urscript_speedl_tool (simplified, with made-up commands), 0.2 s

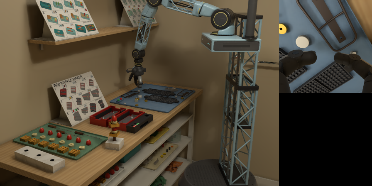R -16 738 2604, -3 99 11, -32 -11 94, 32, tips 0 -29 157, 30 125 157, 0 27 161, -30 124 157. Camera 825, 0 29 96, 100 0 0

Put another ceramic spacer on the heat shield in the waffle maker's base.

speedl(in_tool([-0.104, 0.237, 0.054, 0.00, 0.03, -0.49]), a=5)
rq_move(201)
set_thumb([0.000, 0.000, 0.000])
set_index([0.000, 0.000, 0.000])
set_middle([0.000, 0.000, 0.000])
set_ring([0.000, 0.000, 0.000])
